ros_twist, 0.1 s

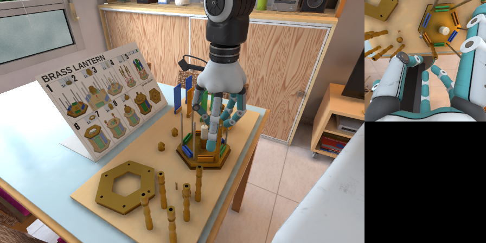R 410 -2 201, 0 -1 -100, -61 -79 1, 28, tips 0 -22 146, 112 -36 130, 13 17 146, -13 18 147, -112 -36 130. Camera 146 329 488, 63 -52 -58, -64 -77 -1

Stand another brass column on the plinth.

twist: {linear: {x: -0.091, y: 0.207, z: -0.042}, angular: {x: 0.06, y: 0.05, z: 0.63}}
gripper: {position: 0.028}
thumb: {thumb_x: 0.000, thumb_y: 0.000, thumb_z: 0.000}
index: {index_x: 0.000, index_y: 0.000, index_z: 0.000}
middle: {middle_x: 0.000, middle_y: 0.000, middle_z: 0.000}
ring: {ring_x: 0.000, ring_y: 0.000, ring_z: 0.000}
little: {little_x: 0.000, little_y: 0.000, little_z: 0.000}
